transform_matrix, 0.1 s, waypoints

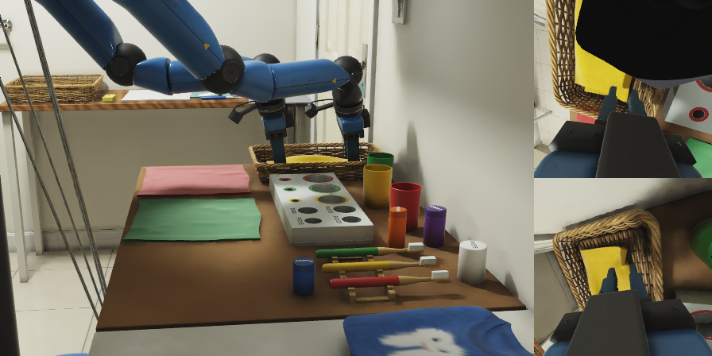R 716 -212 58, 31 19 -93, -47 -82 -33, 24. L 559 -123 59, 28 13 -95, -48 -84 -26, 24. Base. Camera -379 -1379 447, 56 78 -27, 81 -58 0
right matrix: 0.827 -0.470 0.308 0.716 -0.538 -0.820 0.194 -0.212 0.161 -0.326 -0.932 0.058; gripper: 0.024
left matrix: 0.834 -0.476 0.278 0.559 -0.525 -0.841 0.134 -0.123 0.170 -0.257 -0.951 0.059; gripper: 0.024
base: 0.000 0.000 0.000

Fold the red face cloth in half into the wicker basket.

right matrix: 0.832 -0.459 0.311 0.702 -0.528 -0.827 0.192 -0.211 0.169 -0.324 -0.931 0.094; gripper: 0.029
left matrix: 0.835 -0.477 0.276 0.548 -0.524 -0.841 0.135 -0.118 0.167 -0.257 -0.952 0.095; gripper: 0.029
